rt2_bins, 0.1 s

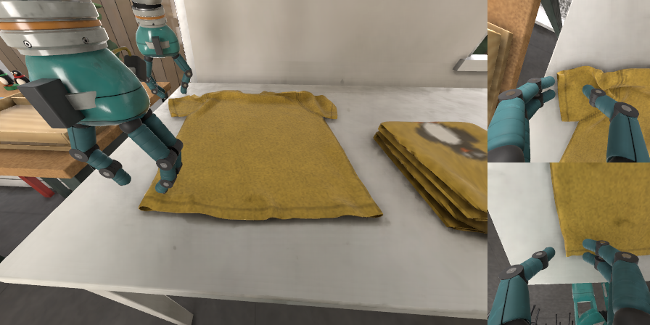R 339 151 44, 0 0 -100, 1 -100 0, 42, tips 0 -30 146, 12 29 147, -12 29 146. L 669 233 46, 16 6 -99, 34 -94 0, 42, tips 0 30 145, 12 -29 146, -12 -29 147. Base. Head 3 42. Camera 188 4 213, 74 4 -67, 5 -100 0

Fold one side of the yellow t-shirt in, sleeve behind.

0 129 128 123 128 128 128 170 128 128 128 128 128 128 128 128 128 128 128 124 128 128 128 171 128 128 128 128 128 128 128 128 128 128 128 128 128 128
